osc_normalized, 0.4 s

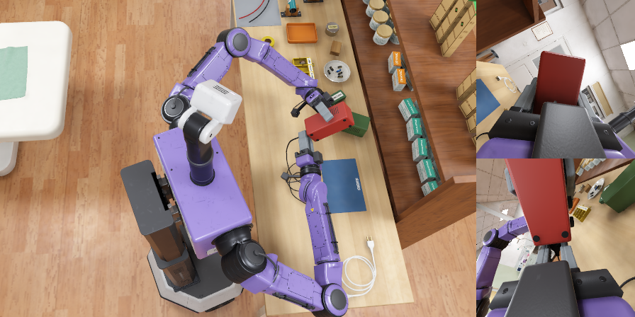R 452 80 172, 35 93 -6, 58 -26 -77, 22. L 537 66 241, -7 -94 34, -56 32 76, 64. Base. Camera -63 -408 1439, 19 36 -91, 92 -40 4

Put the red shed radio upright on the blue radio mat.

[0.006, -0.002, 0.006, 0.000, 0.000, 0.000, -0.12, 0.000, 0.000, 0.000, 0.000, 0.000, 0.000, -0.16, 0.000, 0.000, 0.000]
